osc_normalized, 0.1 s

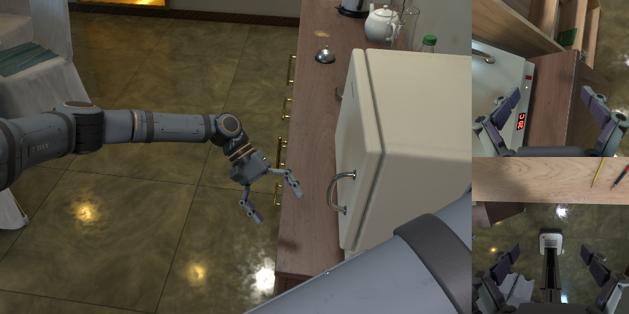R 607 23 1279, 0 0 -100, 0 -100 0, 106. L 498 563 927, 66 -45 -60, -72 -16 -67, 106. Camera 491 -100 1631, -11 76 -64, 99 16 1

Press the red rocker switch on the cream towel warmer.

done
